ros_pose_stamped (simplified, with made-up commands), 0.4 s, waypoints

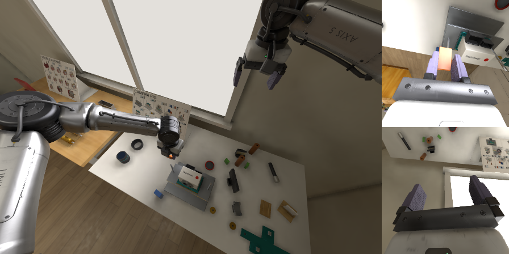R 609 -124 548, 0 0 -100, 0 100 0, 94. L 466 138 249, -6 6 -100, -24 -97 -4, 29. Base. Camera 233 12 778, 59 9 -80, 16 -99 0
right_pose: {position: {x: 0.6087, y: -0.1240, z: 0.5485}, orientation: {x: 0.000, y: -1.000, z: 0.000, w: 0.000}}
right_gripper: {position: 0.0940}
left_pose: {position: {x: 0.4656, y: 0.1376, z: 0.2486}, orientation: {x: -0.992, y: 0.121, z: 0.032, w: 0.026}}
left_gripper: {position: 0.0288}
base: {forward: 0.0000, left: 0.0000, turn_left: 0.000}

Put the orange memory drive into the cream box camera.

right_pose: {position: {x: 0.6085, y: -0.1240, z: 0.5483}, orientation: {x: 0.000, y: -1.000, z: 0.000, w: 0.000}}
left_pose: {position: {x: 0.4557, y: 0.0174, z: 0.2425}, orientation: {x: -0.961, y: 0.129, z: 0.241, w: 0.033}}
left_gripper: {position: 0.0000}
base: {forward: -0.0001, left: 0.0000, turn_left: 0.000}
